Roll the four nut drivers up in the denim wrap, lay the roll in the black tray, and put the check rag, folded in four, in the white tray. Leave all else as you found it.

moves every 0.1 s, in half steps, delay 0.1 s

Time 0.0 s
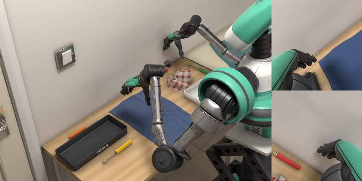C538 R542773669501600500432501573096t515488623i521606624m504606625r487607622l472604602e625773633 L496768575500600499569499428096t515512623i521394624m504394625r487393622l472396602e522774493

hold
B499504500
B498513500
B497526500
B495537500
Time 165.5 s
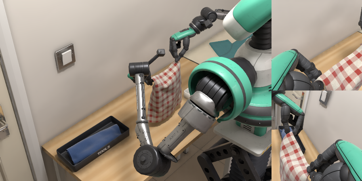C538 R538736601481592465402481504000t516541622i526547625m505540622r490543556l478542551e651712629 L507743570539589524551501414000t514460625i522450625m506452625r490457556l478458551e507741462

R507514510498532507500 L485476492500476506500
R506512507499524504500 L490482495499482504500
R504506505499514502500 L495490497499490502500
L498496499
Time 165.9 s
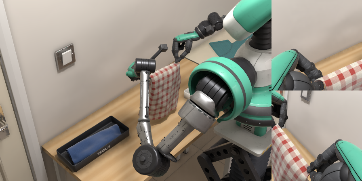C538 R539739603470591469406477524000t516541622i526547625m505540622r490543556l478542551e659712627 L504739568531590530564504424000t514460625i522450625m506452625r490457556l478458551e506740461

hold
L499500498500500500500
hold
hold
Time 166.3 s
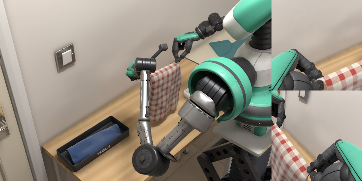C538 R539739603470590469406477525000t516541622i526547625m505540622r490543556l478542551e659712627 L504739568530590530565503424000t514460625i522450625m506452625r490457556l478458551e506740461

hold
hold
hold
hold
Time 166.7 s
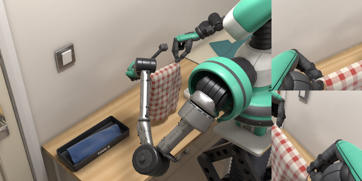C538 R539739603470590469406477525000t516541622i526547625m505540622r490543556l478542551e659712627 L504739568530590530565503424000t514460625i522450625m506452625r490457556l478458551e506740461

hold
hold
hold
hold
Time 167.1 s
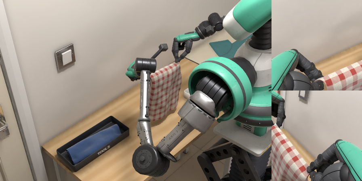C538 R539739603470590469406477525000t516541622i526547625m505540622r490543556l478542551e659712627 L504739568530590530565503424000t514460625i523450625m506452625r490457556l478458551e506740461

hold
hold
hold
hold
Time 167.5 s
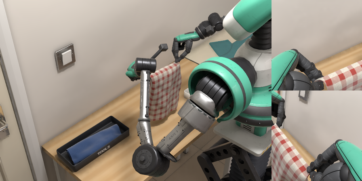C538 R539739603470590469406477525000t516541622i526547625m505540622r490543556l478542551e659712627 L504739568530590530565503424000t514460625i523450625m506452625r490457556l478458551e506740461

hold
hold
hold
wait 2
R499500502499508496500 L499500504493498506500
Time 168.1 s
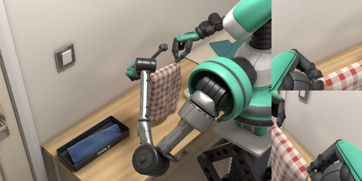C538 R539739603470590469406477525000t516541622i526547625m505540622r490543556l478542551e659712627 L504739568530590530565503424000t514460625i522450625m506452625r490457556l478458551e506740461

R497500503496516495500 L500498506485498515500
R495500504494522493500 L498498509481498520500
R493500506493524490500 L497498511478498523500
R491498507493526490500 L497498511476498524500
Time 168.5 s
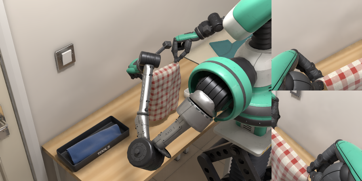C538 R538739604470591470409482537000t516541622i526547625m505540622r490543556l478542551e658713627 L503739569520596520565502424000t514460625i523450625m506452625r490457556l478458551e502738466

R491498507491528490500 L499498511476498524500
R493500504491528490500 L498498509476498524500
R493500504493526490500 L499498511476498524500
R493498506493526490500 L499500511476498524500
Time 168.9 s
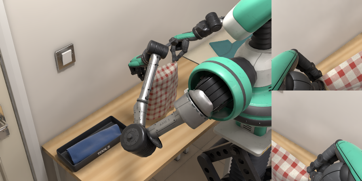C538 R536739605471591470417492555000t516541622i526547625m505540622r490543556l478542551e653715628 L502739571503600503566500425000t514460625i523450625m506452625r490457556l478458551e497735479

R493498506493526491500t501515494 L499500511478498523500
R495500506494522493500 L498500509481498520500
R497500503496516495500e482498503 L500498506485498515500
R498498501499508496500 L501500502492500509500
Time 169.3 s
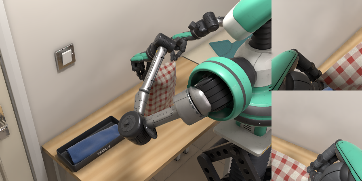C538 R535739607470591470428499569000t516542622i526547625m505540622r490543556l478542551e647717628 L501739572488598488567499426000t514460625i523450625m506452625r490457556l478458551e495731490

L500500500
hold
hold
R500500500
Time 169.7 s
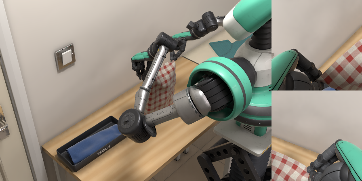C538 R535739607471591471429500571000t516542622i526547625m505540622r490543556l478542551e646716629 L501739572485598486567499426000t514460625i523450625m506452625r490457556l478458551e494731492

hold
hold
hold
hold
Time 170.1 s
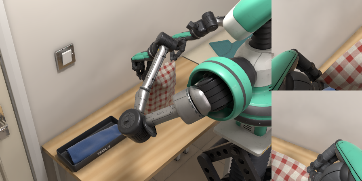C538 R535739607471591471429500570000t516542622i526547625m505540622r490543556l478542551e646716629 L501739572485598486567499426000t514460625i523450625m506452625r490457556l478458551e494731492

R515502487494500495500 L513500488494500495500e496492499
R530504473489500491500 L528502473489500491500e488480495
R543504461486500487500 L541504461486500487500e473456487
R548504451483500484500 L548506451483500484500e465440481
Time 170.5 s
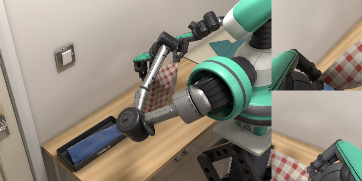C538 R539739603475591466429506570000t516542622i526547625m505540622r490543556l478542551e647716629 L505739569489598481567493426000t514460625i523450625m506452625r490457556l478458551e493729491

R552506448482500482500 L551506446482500480500e467440480
R549512453483500484500 L548512451482500482500e476452482
R532532468488498489500 L530532468488500489500e486464479
R513552488497498497500 L511552488497500497500e490474474
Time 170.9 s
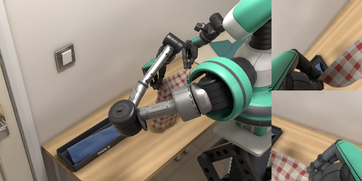C538 R549742592484588456431522569000t516542622i526547625m505540622r490543556l478542551e651715628 L515742558500595470565477428000t514460625i523450625m506452625r490457556l478458551e487718488

R490564509506498505500 L491564511505500503500e497492474
R472564527511498509500 L474564526510502507500
R462560536514496513500 L463560538513504509500
R457558539516494512500 L456558542513506509500
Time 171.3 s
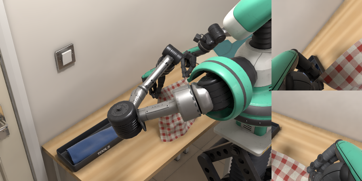C538 R546755595482590459429517568000t516542622i526547625m505540622r490543556l478542551e653718626 L512755561497596473565482427000t514460625i522450625m506452625r490457556l478458551e486715483

R456556542517494514500 L455554544515506510500
R455556544517496514500 L456556542515506510500
R455556544517496514500 L456556542515504510500
R456554542516496512500 L456556544515504510500
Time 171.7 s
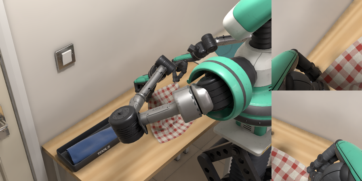C538 R537767605476592468425503567000t516542622i526547625m505540622r490543556l478542551e651723624 L503767570490598482563493423000t514460625i522450625m506452625r490457556l478458551e488719481

R456552542516496512500 L456552544515506510500
R458550541516496512500 L460550541513506509500
R461546536513496511500e476518495 L463544538513504509500
R464542535513498509500 L464542535512504507500
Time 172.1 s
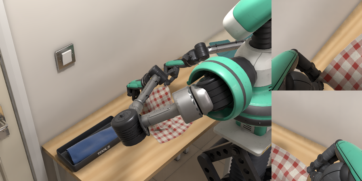C538 R528778613470593477423491563000t516542622i526547625m505541622r490543556l478542551e647729622 L494778579483598491561503421000t514460625i522450625m506452625r490457556l478458551e490722482

R466538533512498507500 L466540533510504505500
R466538533512498505500 L466538533510504505500
R466538533510498505500 L466538533510504505500
R466538533510498505500 L466538535510504505500
